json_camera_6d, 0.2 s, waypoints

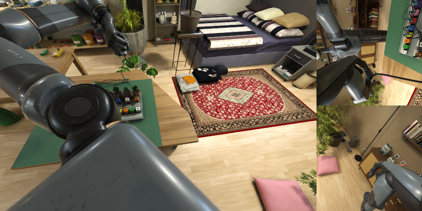R 480 232 231, -1 59 81, 58 66 -48, 28, tips 17 16 108, 27 77 109, 6 44 75, -13 40 67. L -132 -251 478, 74 31 59, 2 -90 44, 0, tips 16 -35 106, 25 -56 109, 6 -45 63, -13 -42 56. Base. Head 43 54. Camera 621, 0 -58 -81
{"right": {"position": [0.480, 0.232, 0.231], "rotation": [0.816, -0.465, 0.344, 0.578, 0.663, -0.475], "gripper": 0.028, "thumb": [0.017, 0.016, 0.108], "index": [0.027, 0.077, 0.109], "middle": [0.006, 0.044, 0.075], "ring": [-0.013, 0.040, 0.067]}, "left": {"position": [-0.132, -0.251, 0.478], "rotation": [-0.667, 0.318, 0.674, 0.022, -0.896, 0.444], "gripper": 0.000, "thumb": [0.016, -0.035, 0.106], "index": [0.025, -0.056, 0.109], "middle": [0.006, -0.045, 0.063], "ring": [-0.013, -0.042, 0.056]}, "base": [0.000, 0.000, 0.000], "head": [0.752, 0.951]}

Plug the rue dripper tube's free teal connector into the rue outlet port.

{"right": {"position": [0.480, 0.233, 0.232], "rotation": [0.825, -0.454, 0.336, 0.565, 0.671, -0.480], "gripper": 0.027, "thumb": [0.017, 0.016, 0.108], "index": [0.026, 0.077, 0.108], "middle": [0.006, 0.044, 0.075], "ring": [-0.013, 0.040, 0.067]}, "left": {"position": [-0.138, -0.247, 0.471], "rotation": [-0.666, 0.331, 0.668, 0.021, -0.888, 0.460], "gripper": 0.000, "thumb": [0.020, -0.048, 0.101], "index": [0.024, -0.041, 0.099], "middle": [0.006, -0.045, 0.063], "ring": [-0.013, -0.041, 0.057]}, "base": [0.000, 0.000, 0.000], "head": [0.751, 0.951]}
